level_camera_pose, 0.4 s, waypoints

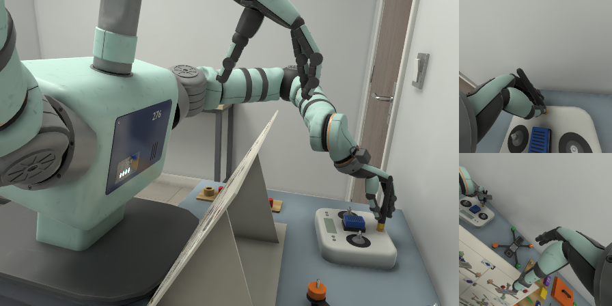R 42 44 396, -8 100 2, 96 8 -28, 81, tips 13 -10 103, 18 89 104, 3 90 105. L 325 326 621, 17 92 -34, -90 0 -44, 8, tips 12 -28 105, 20 -49 106, 6 -49 105. Base. Camera 402, 1 32 95, 100 -4 0
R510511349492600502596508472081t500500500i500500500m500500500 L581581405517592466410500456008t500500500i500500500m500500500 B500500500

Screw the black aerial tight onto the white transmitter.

R511511349492600502596508472081 L582581405509593464402500478000t502486496i498506498m500504499
